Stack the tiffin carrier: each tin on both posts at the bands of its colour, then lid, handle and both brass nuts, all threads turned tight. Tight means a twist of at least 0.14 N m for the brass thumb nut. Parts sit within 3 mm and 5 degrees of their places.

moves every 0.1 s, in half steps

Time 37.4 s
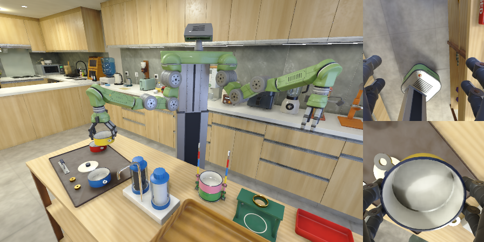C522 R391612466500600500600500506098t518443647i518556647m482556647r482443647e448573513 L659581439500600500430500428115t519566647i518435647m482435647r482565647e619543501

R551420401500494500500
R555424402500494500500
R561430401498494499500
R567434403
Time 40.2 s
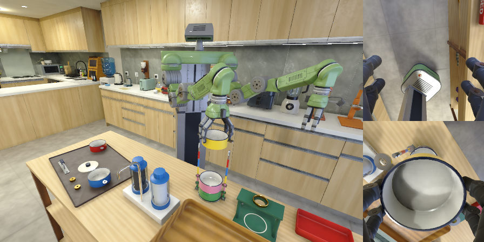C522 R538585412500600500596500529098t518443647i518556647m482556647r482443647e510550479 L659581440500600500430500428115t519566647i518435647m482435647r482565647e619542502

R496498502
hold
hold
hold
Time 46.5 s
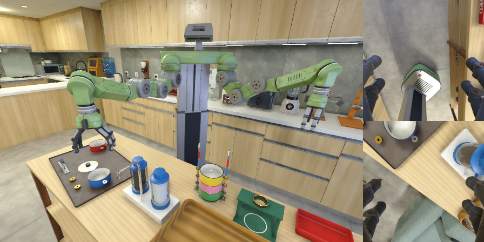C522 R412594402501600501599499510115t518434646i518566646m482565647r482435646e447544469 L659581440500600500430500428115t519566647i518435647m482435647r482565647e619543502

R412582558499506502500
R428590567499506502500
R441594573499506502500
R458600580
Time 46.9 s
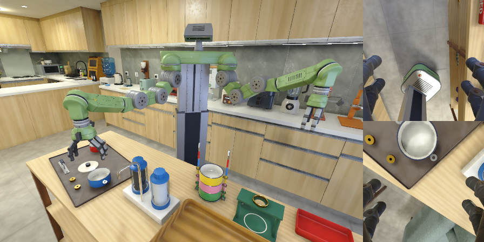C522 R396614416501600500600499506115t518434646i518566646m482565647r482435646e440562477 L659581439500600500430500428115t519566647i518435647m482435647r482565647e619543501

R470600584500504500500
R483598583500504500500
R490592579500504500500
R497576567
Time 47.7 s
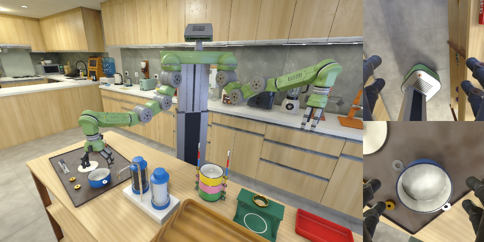C522 R393640437500600500600500503115t518434646i518566646m482565647r482435646e442589495 L659581440500600500430500428115t519566647i518435647m482435647r482565647e619543501

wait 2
R500498503
hold
R503498502
hold
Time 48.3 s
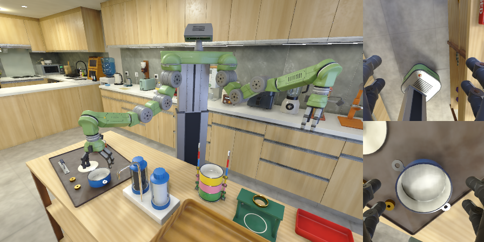C522 R393640437500600500600500503115t518434646i518566646m482565647r482435646e442589495 L659581440500600500430500428115t519566647i518435647m482435647r482565647e619543501

hold
R502498501
hold
R501508496t500501500i500499500m500499500r500501500
R500524486
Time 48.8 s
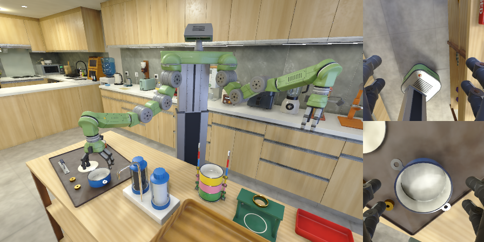C522 R393642436500600501600500503114t518435646i518565646m482565647r482435646e442589494 L659581440500600500430500428115t519566647i518435647m482435647r482565647e619543501

R502538484
R501548488i500499500
R500548493
R501542498497500500500
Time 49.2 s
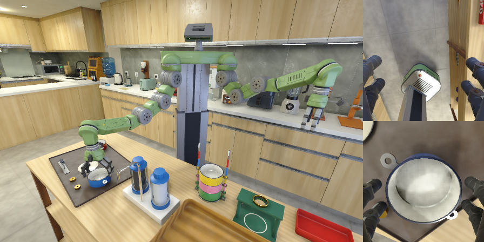C522 R393652433501600501600499503112t518436646i518564647m482565647r482436646e442590492 L659581439500600500430500428115t519566647i518435647m482435647r482565647e619543501

R502528501
hold
R502500501
hold
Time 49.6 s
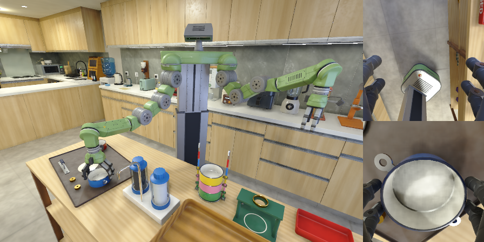C522 R393655433500600500600500503112t518436646i518564647m482565647r482436646e442591492 L659581440500600500430500428115t519566647i518435647m482435647r482565647e619543501

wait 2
R500498503t500503500i500497500m500497500r500503500
R500500503t500508500i500491500m500492500r500509500
Rt500512500i500488500m500488500r500512500
Ri500495500m500490500r500505500
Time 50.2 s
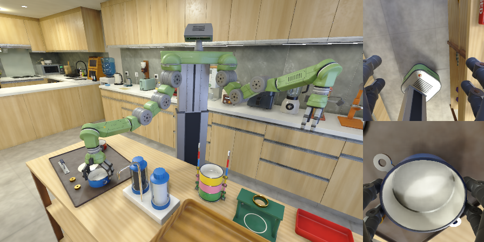C522 R393655433500600500600500503100t518442646i518558646m482558647r482442646e442592492 L659581440500600500430500428115t519566647i518435647m482435647r482565647e619543501

Rt500498501m500499501
Rt500502502i500488502m500490502r500511502
Rt500508501i500480501m500481501r500520501
R500494503t500514501i500476501m500477501r500525501
R500478503m500479500
R500456503
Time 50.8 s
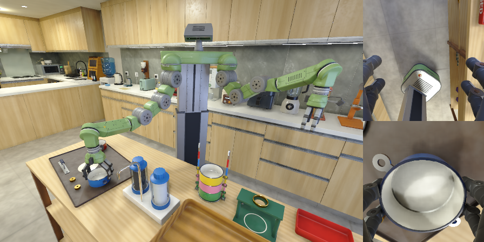C522 R393654433500600500600500503098t519442647i518556647m482556647r482443647e442591493 L659581439500600500430500428115t519566647i518435647m482435647r482565647e619543501

R500426503
R503398502
R506376495500498500500
R512366486
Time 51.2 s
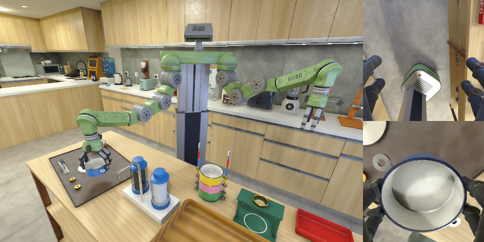C522 R393634432500600499600500503098t519442647i518556647m482556647r482443647e442585492 L659581440500600500430500428115t519566647i518435647m482435647r482565647e619543501

R520364475501496498500
R530368465501494498500
R542376454502494501500
R556384449500496500500
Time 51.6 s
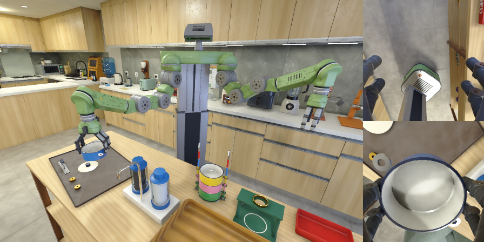C522 R399607425500600500600500507098t519442647i518556647m482556647r482443647e442568485 L659581439500600500430500428115t519566647i518435647m482435647r482565647e619543501

R567392444500496500500
R577402444500494500500
R589416443500492500500
R598426445500494500500
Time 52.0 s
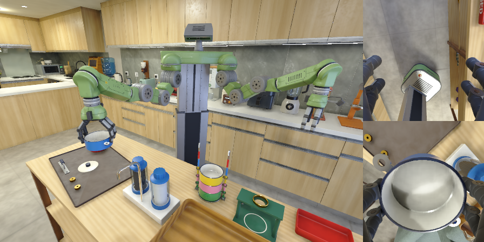C522 R415587412500600500599500511098t519442647i518556647m482556647r482443647e449550477 L659581439500600500430500428115t519566647i518435647m482435647r482565647e619543501

R609438447500494500500
R617450453498494499500
R623462462498494499500
R627470470498494499500e566470483 Le501502496
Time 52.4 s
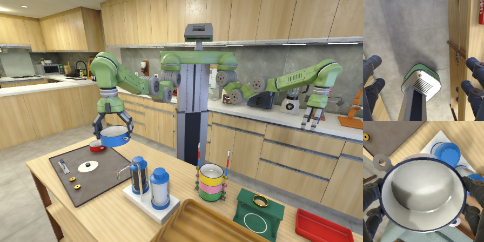C522 R439577401500600500599500515098t519442647i518556647m482556647r482443647e461541470 L659581439500600500430500428115t519566647i518435647m482435647r482565647e619543501

R630480479500494500500
R634488487500494500500 L499498504
R634498497500494500500
R635500503500492497500
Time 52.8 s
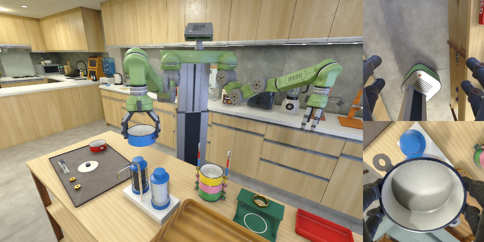C522 R468574397499600500598501519098t519442647i518556647m482556647r482443647e476539469 L659581440500600500430500428115t519566647i518435647m482435647r482565647e619543502

R632506511
R632510518500494497500
R630516524500494500500
R630518528500494500500
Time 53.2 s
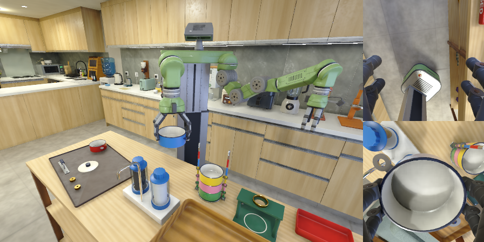C522 R496577399500600500597500524098t519442647i518556647m482556647r482443647e490542472 L659581439500600500430500428115t519566647i518435647m482435647r482565647e619543502

R628522534501494498500
R625524538
R620526541501496498500
R610524542498496499500
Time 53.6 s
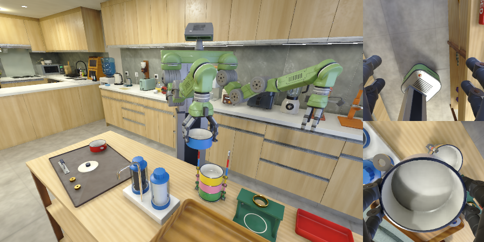C522 R524582407500600500596500527098t519442647i518556647m482556647r482443647e503547476 L659581440500600500430500428115t519566647i518435647m482435647r482565647e619543502

R587520537
R561514528501498498500
R528506515501498498500
R507500507
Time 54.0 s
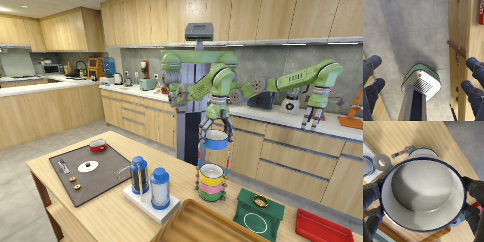C522 R538586412500600500596500529098t519442647i518556647m482556647r482443647e510551479 L659581440500600500430500428115t519566647i518435647m482435647r482565647e619543502

R496498502
hold
hold
hold
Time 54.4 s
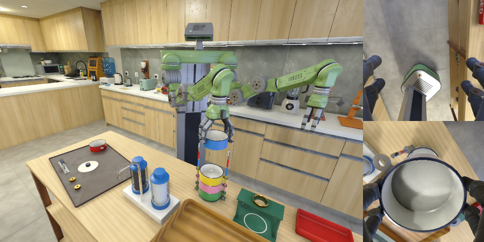C522 R538586412500600500596500529098t519442647i518556647m482556647r482443647e510551479 L659581439500600500430500428115t519566647i518435647m482435647r482565647e619543502

hold
R495496504
R494496505
hold
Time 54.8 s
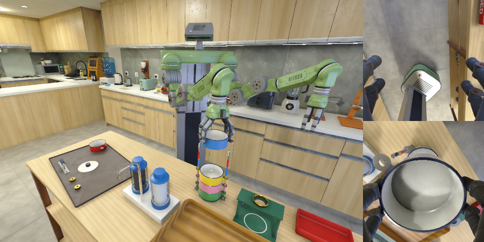C522 R538586412500600500596500529098t519442647i518556647m482556647r482443647e510551479 L659581440500600500430500428115t519566647i518435647m482435647r482565647e619543502

hold
hold
R498520503
R498542503e500530500 Le501502496
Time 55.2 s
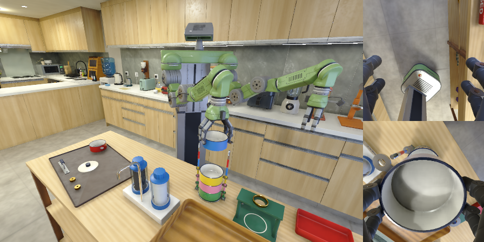C522 R538589412500600500596500529098t519442647i518556647m482556647r482443647e510553479 L659581440500600500430500428115t519566647i518435647m482435647r482565647e619543502

R495548504
R496538502
R497532505
R497524505
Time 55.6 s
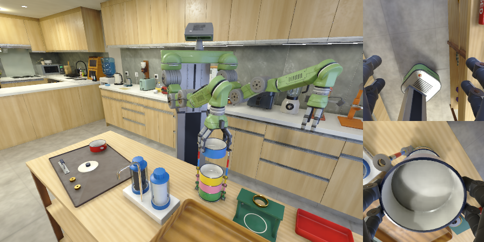C522 R538597412500600500596500529098t519442647i518556647m482556647r482443647e510560480 L659581439500600500430500428115t519566647i518435647m482435647r482565647e619543501

R498514503
hold
hold
hold
R496528502
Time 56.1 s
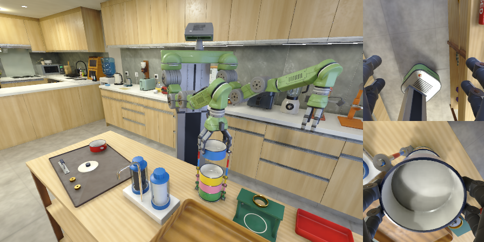C522 R538599412500600500596500529098t519442647i518556647m482556647r482443647e510561480 L659581440500600500430500428115t519566647i518435647m482435647r482565647e619543501

R496562502
R495586504
R498586503
R498570503t500512500r501526500
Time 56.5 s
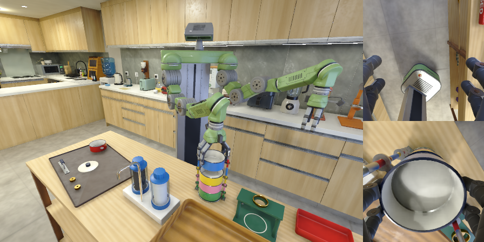C522 R538615412500600500596500529098t519442647i518556647m482556647r482443647e509574481 L659581440500600500430500428115t519566647i518435647m482435647r482565647e619543501

R498546503
R498520503
hold
hold
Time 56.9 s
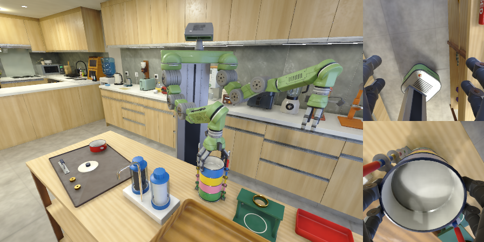C522 R538621412500600500596500529097t519442647i518556647m482556647r482443647e509579482 L659581440500600500430500428115t519566647i518435647m482435647r482565647e619543501

R498500503t500509501i500483501m500484501r500519501
Rt500503501i500494501m500495501r500506501
Rt500499500i500501500m500501500r500499500
R496496502t500499500i500501500m500501500r500499500
R496482502t500498500i500502500m500502500r500498500
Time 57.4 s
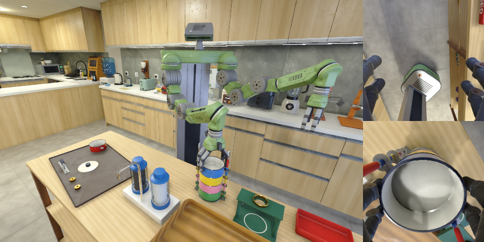C522 R538621412500600500596500529101t519441647i518558647m482558647r482441646e509579482 L659581440500600500430500428115t519566647i518435647m482435647r482565647e619543501

R496462502t500498500i500502500m500502500r500498500
R498432503t500495500i500506500m500506500r500495500
R498406503t500495500i500507500m500506500r500495500
R498384503i500505500
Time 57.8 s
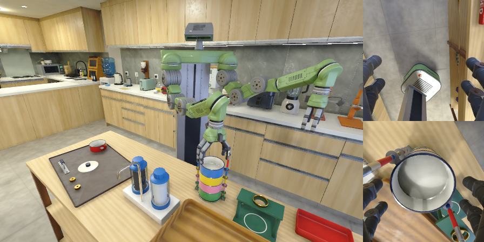C522 R538608412500600499596500529111t519436647i518563647m482563647r482436647e509570481 L659581440500600500430500428115t519566647i518435647m482435647r482565647e619543501

R496376502
R490394500
R478420497502502501500
R442450488
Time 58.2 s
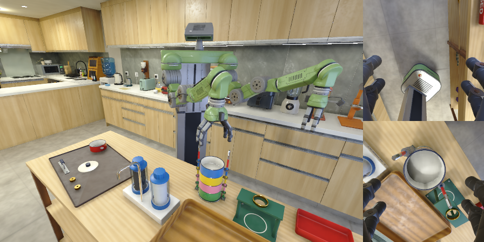C522 R536587412500600500596500528115t519434647i518565647m482564647r482435647e509551479 L659581440500600500430500428115t519566647i518435647m482435647r482565647e619543501

R405466479500502500500
R375478475
R364482477500504500500
R360488484500504500500
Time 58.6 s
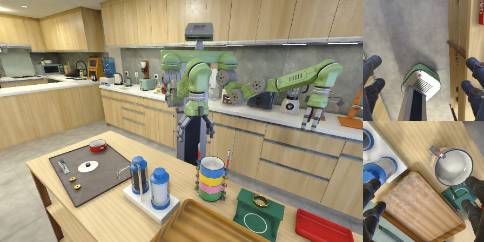C522 R513581406500600500596500527115t519434647i518565647m482564647r482435647e497546478 L659581439500600500430500428115t519566647i518435647m482435647r482565647e619543501

R360492489500504500500
R361496495
R361498499499504502500
R360502504499504502500
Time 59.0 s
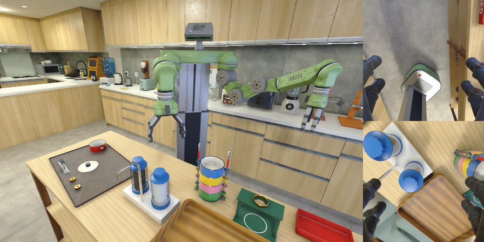C522 R483580404501600500597499524115t519434647i518565647m482564647r482435647e483544477 L659581440500600500430500428115t519566647i518435647m482435647r482565647e619543501

R361506509502504501500
R362510518502504501500
R365512524499506502500
R365516532499506502500
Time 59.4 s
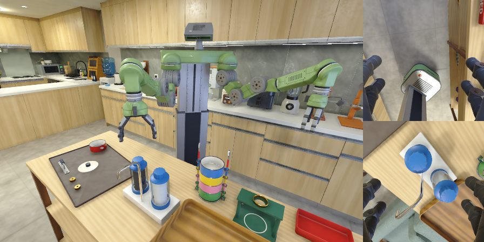C522 R454582407501600500598499521115t519434647i518565647m482565647r482435647e469545479 L659581439500600500430500428115t519566647i518435647m482435647r482565647e619543501

R367520538499504502500
R372524546499504502500
R376528554500506500500
R381530560500506500500
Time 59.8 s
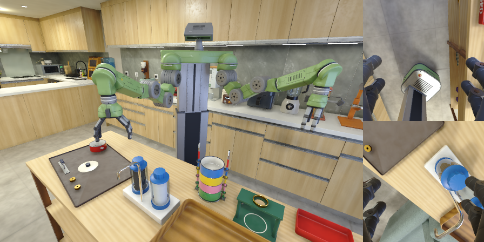C522 R426588416501600500598499517115t519434647i518565647m482565647r482435647e456549483 L659581440500600500430500428115t519566647i518435647m482435647r482565647e619543501

R384534567500504503500
R389536573500504503500
R394540580500506500500
R401542587500506500500
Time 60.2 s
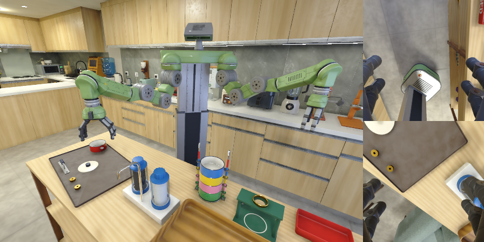C522 R402596431501600500599499514115t519434647i518565647m482564647r482435647e445555491 L659581440500600500430500428115t519566647i518435647m482435647r482565647e619543501

R406544590
R413546595500504503500
R419548600500506503500
R426550604
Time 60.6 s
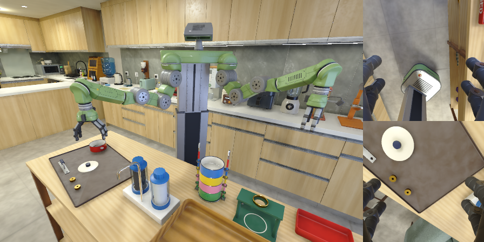C522 R382606451500600500599500510115t519434647i518565647m482564647r482435647e438563501 L659581440500600500430500428115t519566647i518435647m482435647r482565647e619543501

R429552607500504500500
R435552609500506500500
R440554612
R448556615502504501500
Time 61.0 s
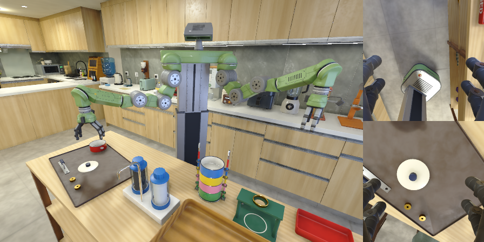C522 R368618474501600499600499507115t519434647i518565647m482564647r482435647e433570513 L659581440500600500430500428115t519566647i518435647m482435647r482565647e619543501

R451556617502504501500
R455556618502504501500
R460556619
R465554615499504502500
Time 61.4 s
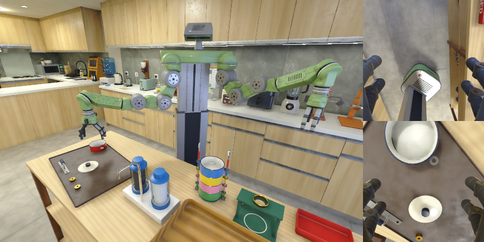C522 R358630499501600500600499505115t519434647i518565647m482564647r482435647e430577524 L659581440500600500430500428115t519566647i518435647m482435647r482565647e619543501

R471548607
R479540588502502501500
R484530567502502501500
R492516539
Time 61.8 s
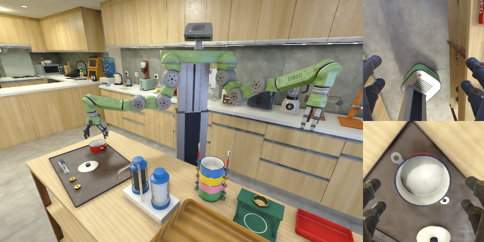C522 R353639518501600500600499503115t519434647i518565647m482564647r482435647e428582532 L659581440500600500430500428115t519566647i518435647m482435647r482565647e619543501

hold
hold
hold
R502498501
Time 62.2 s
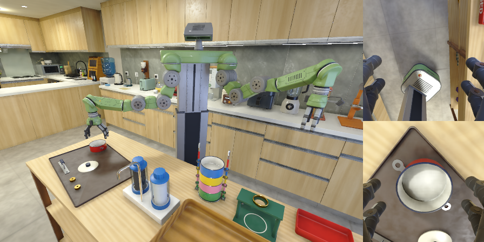C522 R352640519500600500600500503115t519434647i518565647m482565647r482435647e428582533 L659581439500600500430500428115t519566647i518435647m482435647r482565647e619543501

hold
R503500500
hold
hold
hold
